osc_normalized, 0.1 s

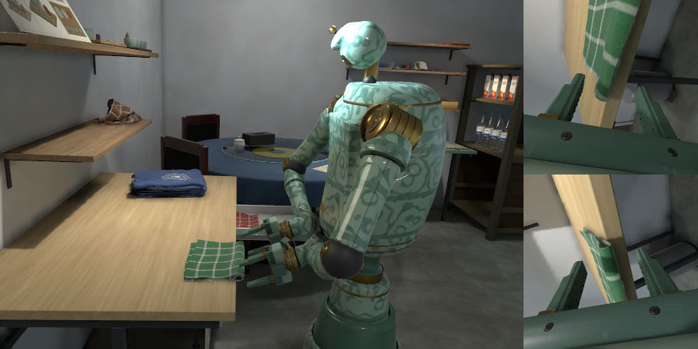R 371 -104 814, 93 1 -37, -37 1 -93, 62. L 372 101 813, 93 1 -37, -37 -1 -93, 62. Base. Camera 379 1150 1397, -3 -97 -26, -100 2 5

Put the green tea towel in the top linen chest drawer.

[0.045, 0.001, -0.001, 0.000, 0.000, 0.000, -0.06, 0.036, -0.001, 0.001, 0.000, 0.000, 0.000, -0.05, 0.000, 0.000, 0.000]
